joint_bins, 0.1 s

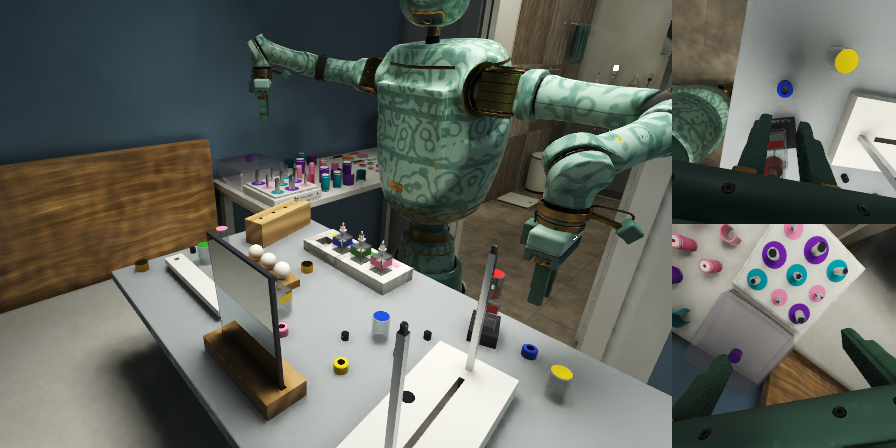R joints 118 88 -97 111 141 -128 94, 376 -465 1056, -1 0 -100, 42 91 0, 110. L joints 102 106 -104 108 115 -96 -42, 297 565 924, 0 -1 -100, 96 28 0, 26. Torso joints 313. Base. Camera 853 869 1275, -46 -79 -41, -87 49 2

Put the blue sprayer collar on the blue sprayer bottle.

129 128 129 128 130 126 130 255 126 126 119 123 121 143 124 60 126 128 128 128
